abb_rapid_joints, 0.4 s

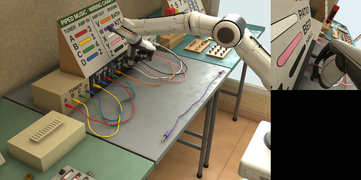R joints -2 46 60 -66 86 87, 811 -111 45, 20 -3 -98, -5 -100 2, 0, tips 24 53 154, 26 80 157, 9 64 90, -14 60 80, -31 59 73. Torso joints 317. Base. Camera 29 1136 800, 45 -72 -52, -85 -53 0
MoveAbsJ [-2.5,45.5,60.0,-66.2,85.8,86.5], vmax, fine, tool0;
g_MoveTo 0.0;
Set_thumb [23.6,53.3,154.0];
Set_index [25.7,80.2,156.9];
Set_middle [9.0,63.8,89.8];
Set_ring [-14.4,60.3,80.4];
Set_little [-31.2,59.1,73.0];
Set_torso [316.7];
Set_base [0.0,0.0,0.0];

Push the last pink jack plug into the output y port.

MoveAbsJ [-2.5,45.2,60.7,-66.0,85.3,86.6], vmax, fine, tool0;
g_MoveTo 5.0;
Set_thumb [24.6,47.8,155.0];
Set_index [25.7,85.4,157.0];
Set_middle [9.1,61.8,99.9];
Set_ring [-14.3,56.9,93.0];
Set_little [-30.0,56.1,80.7];
Set_base [0.2,0.0,0.0];
